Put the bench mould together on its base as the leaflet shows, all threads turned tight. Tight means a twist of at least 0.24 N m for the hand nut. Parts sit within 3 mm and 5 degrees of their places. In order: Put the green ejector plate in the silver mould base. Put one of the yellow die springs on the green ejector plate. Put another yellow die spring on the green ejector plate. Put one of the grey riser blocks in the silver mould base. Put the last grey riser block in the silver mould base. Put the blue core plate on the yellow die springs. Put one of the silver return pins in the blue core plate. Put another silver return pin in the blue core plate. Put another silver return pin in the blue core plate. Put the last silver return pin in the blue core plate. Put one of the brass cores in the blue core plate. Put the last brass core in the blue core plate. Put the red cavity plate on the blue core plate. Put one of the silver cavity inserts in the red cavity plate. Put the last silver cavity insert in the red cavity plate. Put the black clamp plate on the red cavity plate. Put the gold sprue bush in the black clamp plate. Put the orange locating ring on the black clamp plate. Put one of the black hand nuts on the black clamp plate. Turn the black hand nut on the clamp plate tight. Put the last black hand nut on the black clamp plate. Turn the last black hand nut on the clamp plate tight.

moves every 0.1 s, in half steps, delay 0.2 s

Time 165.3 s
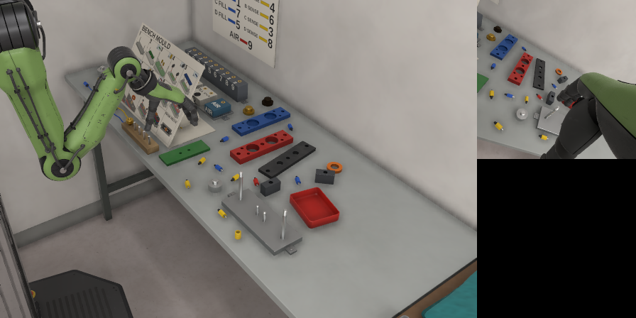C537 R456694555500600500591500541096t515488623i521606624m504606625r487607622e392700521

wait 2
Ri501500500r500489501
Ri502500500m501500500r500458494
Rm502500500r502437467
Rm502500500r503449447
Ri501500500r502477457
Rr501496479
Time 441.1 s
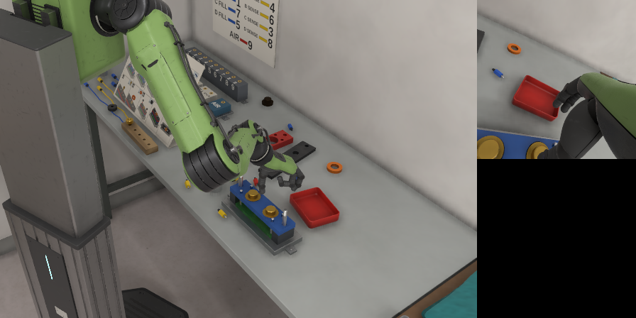C537 R528733536498600503596501527070t515504624i524589626m507590625r490540566e488656461

B503500529
R501500504 B504500542
B505500553
R498500504 B507500562
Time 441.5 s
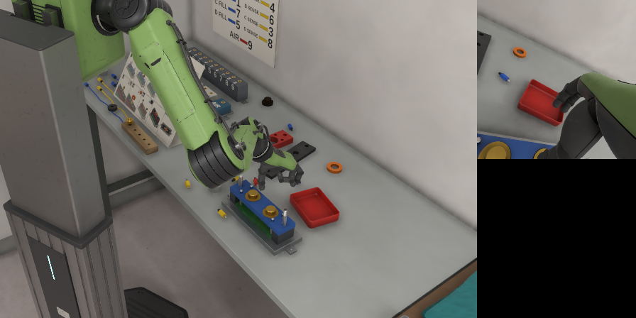C537 R528733547498600503594501535070t515504624i524589626m507590625r490540566e494656469

B508500568
B508501573
B508501576
B508501576
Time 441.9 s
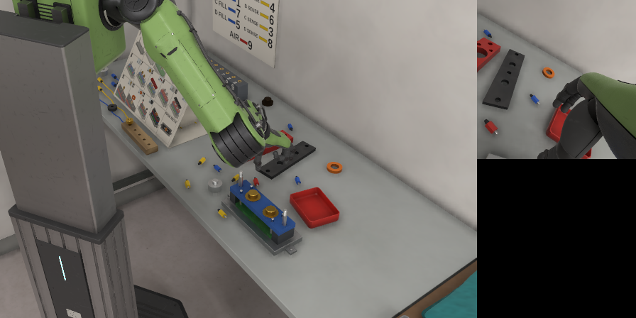C537 R523733574498600503585501553070t515504624i524589626m507590625r490540566e505656491

B508501572
B508501568
B507500561
B506500551
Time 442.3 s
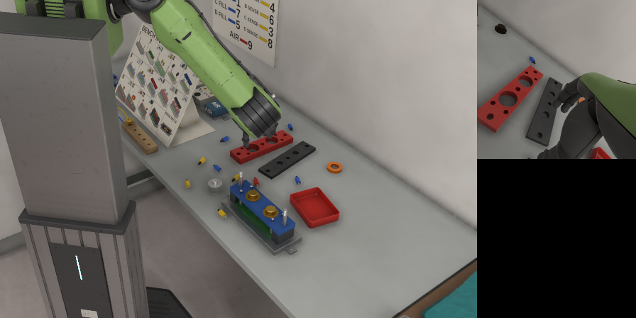C537 R511733603497600502571501570070t515504624i524589626m507590625r490540566e512656517

B504500541
B503500529
R502498496 B502500516
hold
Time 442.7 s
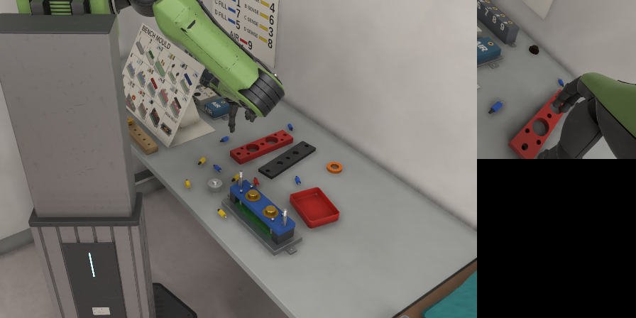C537 R502733617497600502562501578070t515504624i524589626m507590625r490540566e513656533

hold
hold
R504496502500508500500 B500500500
R507492504500518500500
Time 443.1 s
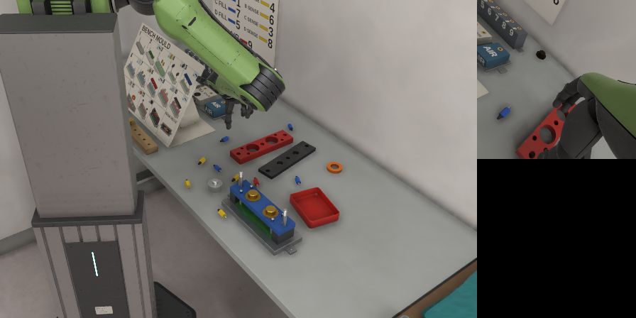C537 R501733619497600502561501580070t515504624i524589626m507590625r490540566e514656534

R509492504498526499500
R511496505498532499500
R514498507498534499500
R516500508498536499500
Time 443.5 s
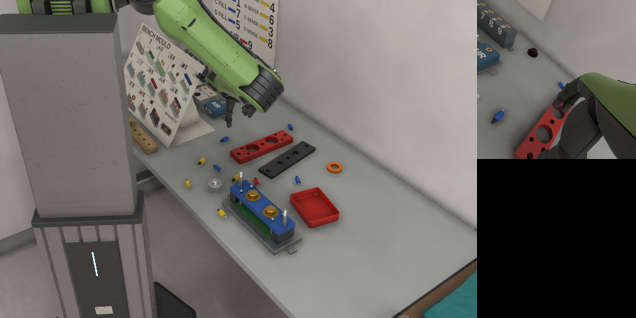C537 R503731619497600502572501570070t515504624i524589626m507590625r490540566e512659536

R516500508500536500500
R516502508500536500500
R517502506498536499500
R514502507498536499500
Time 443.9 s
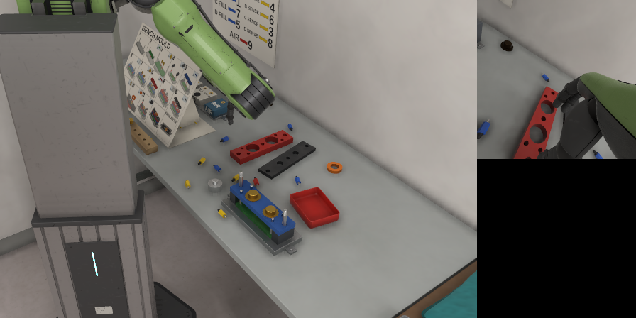C537 R506732621498600502588501548070t515504624i524589626m507590625r490540566e507666540

R514504507498536499500
R514504507500536500500
R514504507500536500500
R515504505498536499500
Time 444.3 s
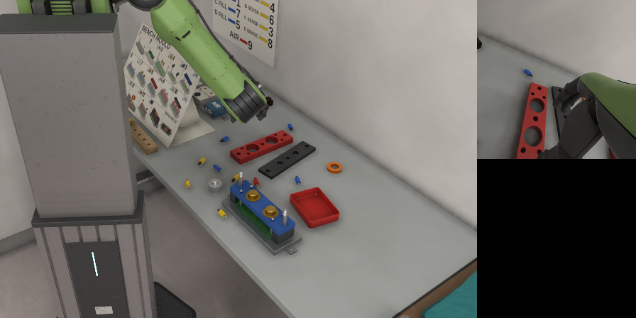C537 R509733622498600501598502522070t515504624i524589626m507590625r490540566e502671545

R515506505498536499500
R514506507498536499500
R514506507499536497500
R514508507499536497500
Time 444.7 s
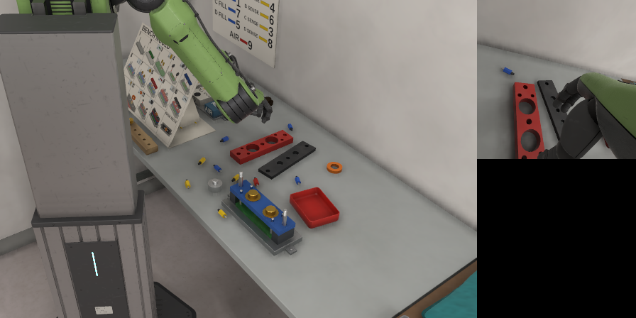C537 R513734624499600501600501491070t515504624i524589626m507590625r490540566e499676553

R516510508499534497500
R516510508499534497500
R514512507499536497500
R513514506499536497500
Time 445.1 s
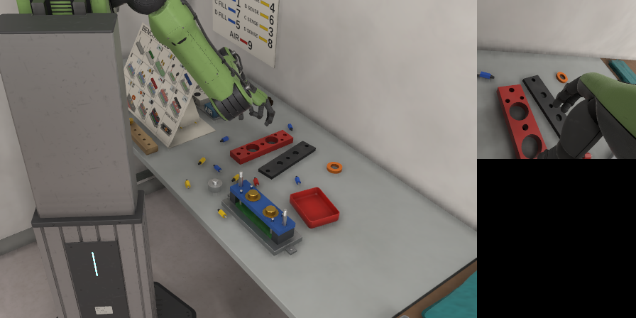C537 R516736625500600501595500468070t515504624i524589626m507590625r490540566e495678561

R513516506497536496500
R514518507497536496500
R514522507500536496500
R516526508500534496500
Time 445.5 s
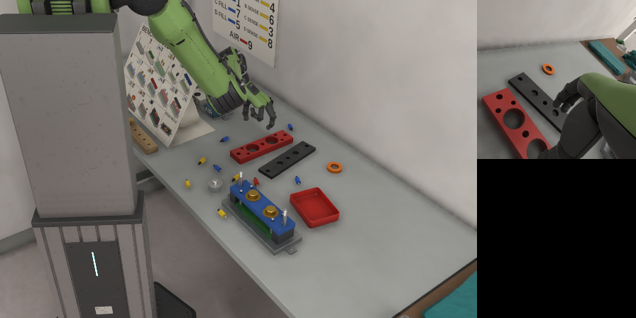C537 R519740627502600499582498443070t515504624i524589626m507590625r490540566e492679571

R514532507499532497500
R511538505498528499500
R507538504500520500500
R504532500502512501500
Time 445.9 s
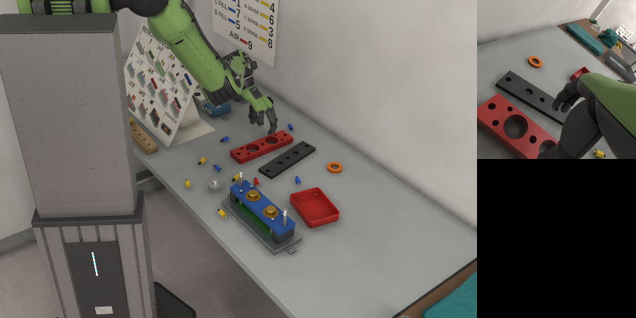C537 R522748629504600497563495423070t515504624i524589626m507590625r490540566e488679582

R501518498502506501500
R500506500
R500500500500500500500
hold
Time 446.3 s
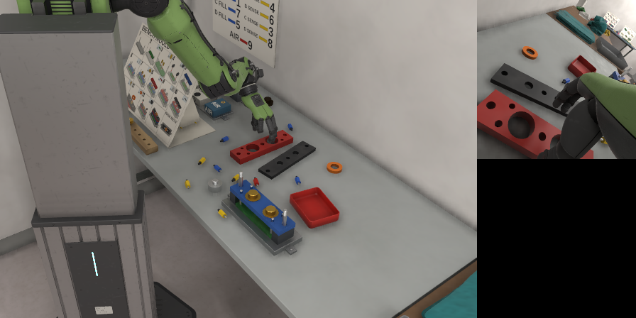C537 R523752629504600497558495419070t515504624i524589626m507590625r490540566e486678585

R500500500
R501504498
R501508498e501510498
R500508500e501512498
hold
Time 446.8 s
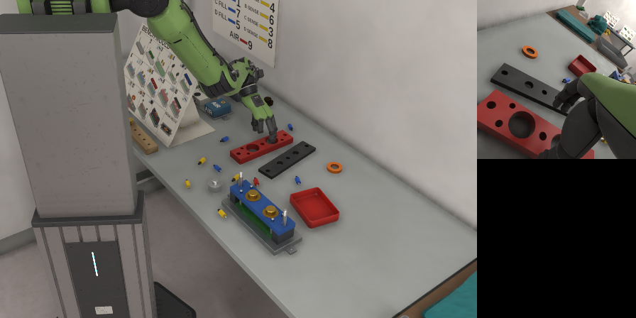C537 R523753629504600497558495419070t515504624i524589626m507590625r490540566e486679585

hold
hold
R498516499502500501500
R497532496503500504500
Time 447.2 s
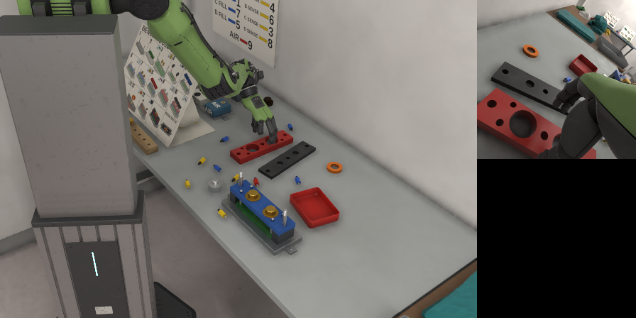C537 R523754629504600497558495419070t515504624i524589626m507590625r490540566e487680585

R497538496503500504500
R501534498503500504500
R500528500503500504500
R498520499
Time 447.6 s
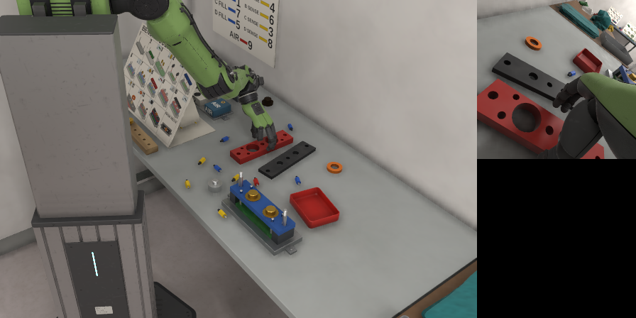C537 R523762628501600499558499419070t515504624i524589626m507590625r490540566e485680588

R498510499502500501500
hold
hold
Rt500505500i500497500m500496500
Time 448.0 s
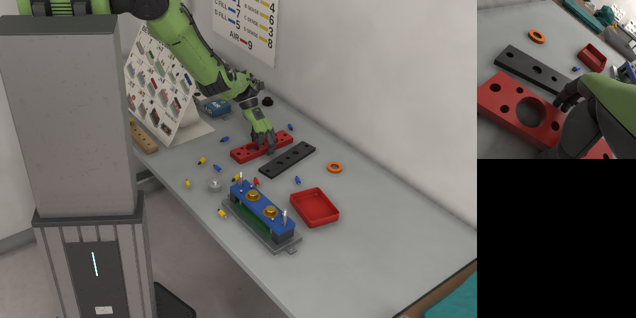C537 R523764628500600500558500419070t515504624i524589626m507590625r490540566e484680589

Rt500513500i500489500m500488500
Ri500489500m500488500
Rt500505500i500491500m500495500
R500500500t500501500i500500499
Rt501518498i499492499m499492498r500500499
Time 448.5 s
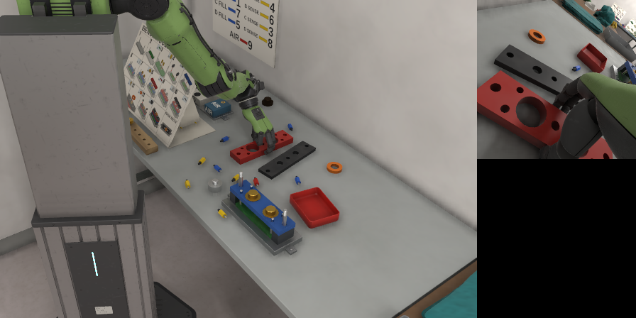C537 R523764628500600500558500419055t515510624i524581625m507581625r490540566e484680589

Rt503536492i498484497m499483496r500500497
Rt504547485i498477496m499478493
Rm500478493r500500497
Rt505547484i498475495m500476493r500500497
Rt504544486i498476495m499477493
Rt503538490i498480497m499480495r500500497
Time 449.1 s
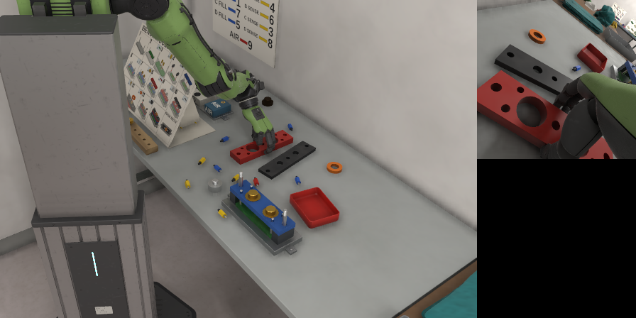C537 R523764628500600500559500419051t515514624i524580625m507580625r490540562e484680589

Rt502531493i499484497m499484496r500501497
R500496500t502522496i499488499m500488498
R500480500499500497500t501515498i499492499m500492498r500501497
R499458502497498496500t501512499i499493500m500493499r500501498
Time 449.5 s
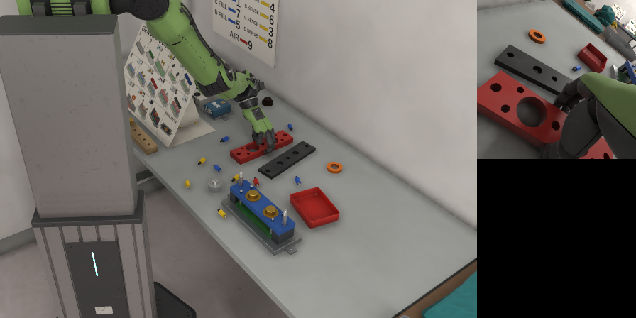C537 R523764628500600500558500419052t515513625i524580625m506580625r490541558e484680589

R500432504495496496500t501514498i499492499m500492498
R500410504495492493500t501522497i499489499m500489498r500501500
R503400508498484495500t502533493i499484498m500484496
R505406513500476496500t503542488i499479496m499479494
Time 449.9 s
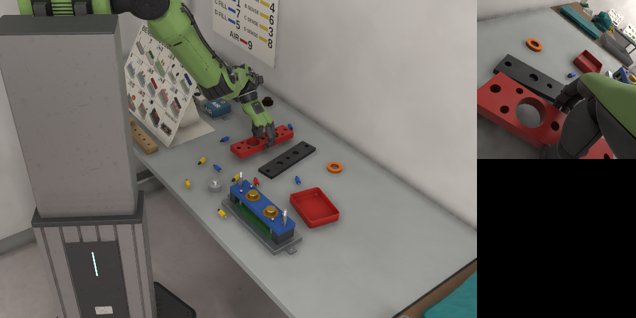C537 R523751629504600497561495421053t515512624i523580626m506580625r490542556e488680583

R510418516504470497500
R511430519503466499500
R509436522503466499500t503539489i498480496m500481494
R512438526501466498500t503534492i498483497m500483496r500501499
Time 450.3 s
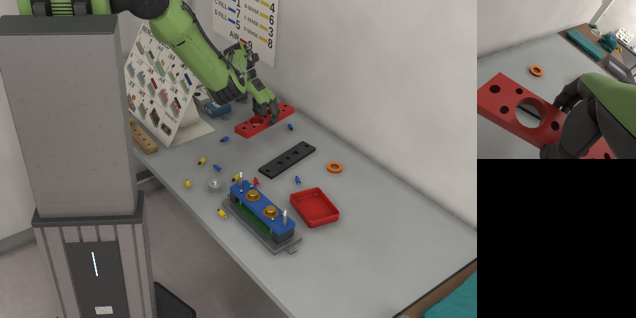C537 R525735632507600499574494433052t515513625i524579626m506579625r490543556e495678576

R516434535499466497500t502528495i498486498m500486497
R521430544498466499500t501522496i499489498m499488497
R526432555495470502500t501518498i499491499m499490498
R529438563494474504500t501516498i500492499m500492498
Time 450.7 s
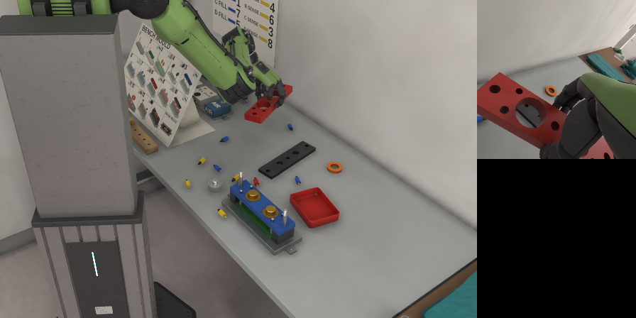C537 R529719640508600501590493458052t515512625i524579626m506580626r490544555e501673576

R526456555496472503500t501518498i499491499m500491498
R523472545500468500500t502527495i499487498m500487497r500499501
R517484533501468498500t503537491i498482497m499482495
R514490527501472498500t503539490i498481497m499481495
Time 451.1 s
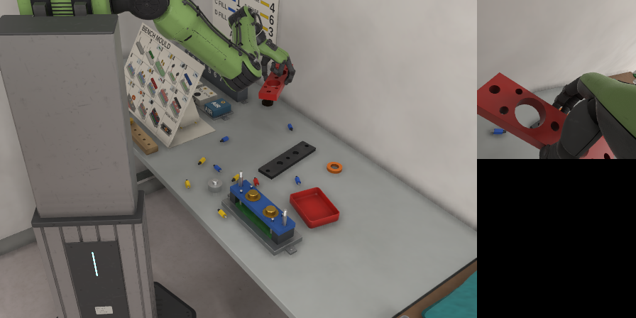C537 R535710652507600499598493479053t515512625i524579626m506579626r490543556e503669583

R509496522501478498500
R505498518501484498500t503537491i499482497m500482495r500501499
R502498510t503534492i499483497m500483495
R499498502t502530493i499485497m500485496
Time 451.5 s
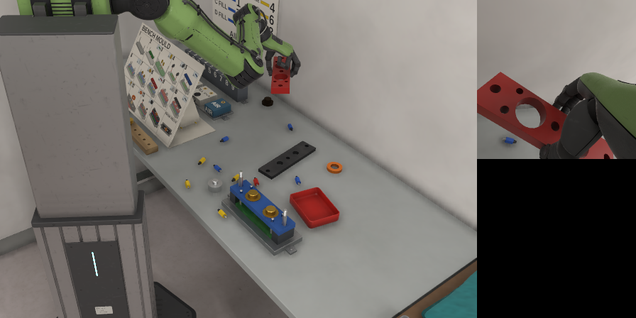C537 R537710656508600500600492495052t515512625i523579626m506579626r490543556e504668583

Rt502527495i499487498m500487497
R496496498500500500500t501524496i499489498m500488497
Rt501522497i499490499m500490498
Rt501521497 B492500493
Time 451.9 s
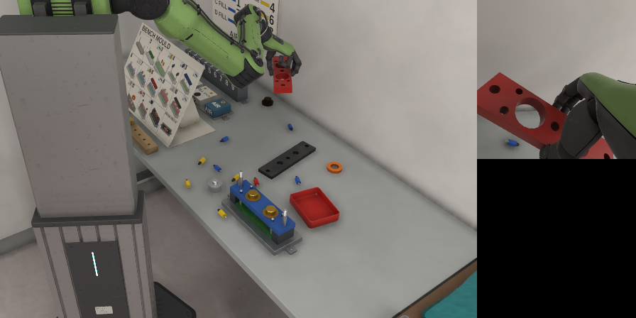C537 R538710657508600501600492497052t515512625i524579626m507579626r490544555e504668583

B478500480
Rt502527495i499488498m499487497 B464501466
R503490484t502532493i499485497m499485495 B453502456
Rt503534492i498484497m499484495 B445503449
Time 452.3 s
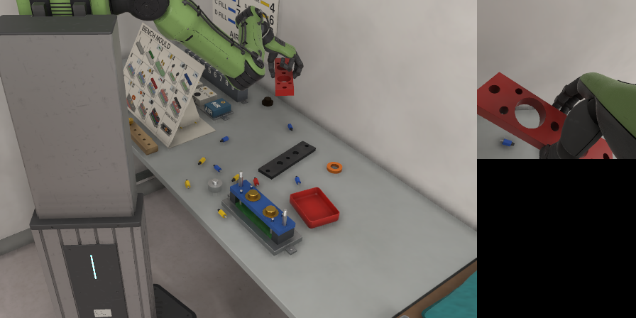C537 R542711648508600499599492493053t515512625i524579626m507579626r490544555e507668569

B442503447
B444503450
B450502456
Rt502531493i499485497m500485496 B460501465
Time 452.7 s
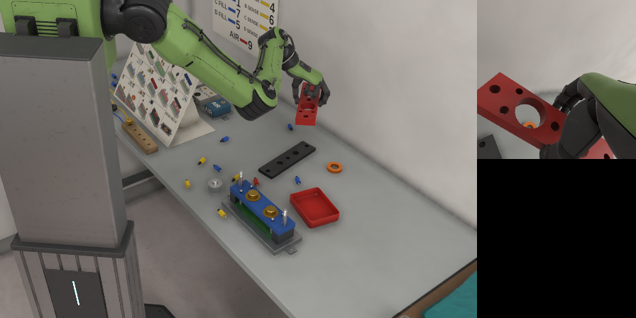C537 R558710599508600499597492478052t515512624i523579625m506579625r490544555e511668529

Rt502529494i499486498m500486496 B474501476
Rt501526495i500488498m500488497 B488500488
R498498512t501525495 B499500492
Rt501525496i499489498 B506500484
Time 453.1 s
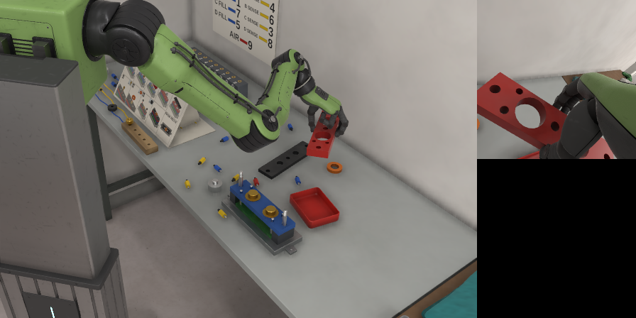C537 R563709568508600499595492468052t515512624i524579625m507579625r490544555e510668508

R499498504t502524496i499489499m499489497 B509500469
R501496494t502526496m499488497 B512500455
Rt502527495i499488498 B514500444
Rt502530494i499487498m500486496 B516499435
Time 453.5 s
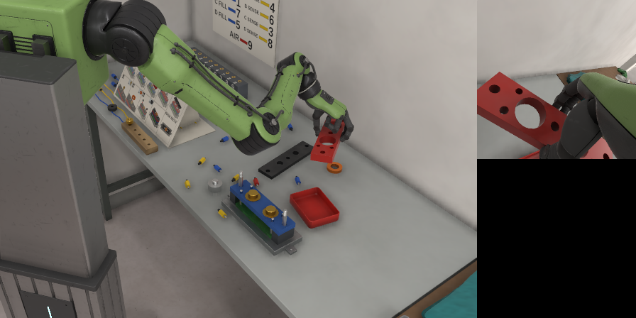C537 R568710563508600497592492463052t515512624i524579626m506579625r490544555e512668503

R498498502t502531493i499486497 B518499429
Rt502532493m500485496 B520499426
B520499426
B519499426
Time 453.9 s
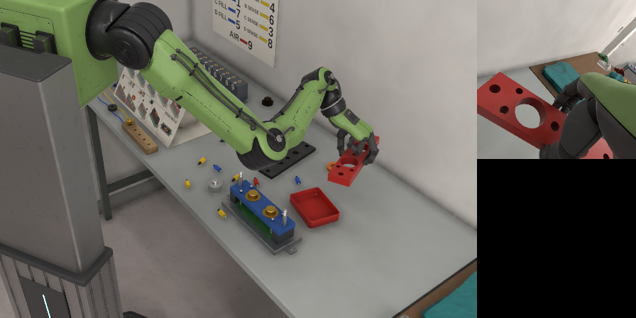C537 R583710531507600496582492443052t515512624i524579625m507579625r490544555e514668488

Rt502530494i498486498m499486496 B518499429
B516499436
Rt502528495i498487499 B514499445
B512500456
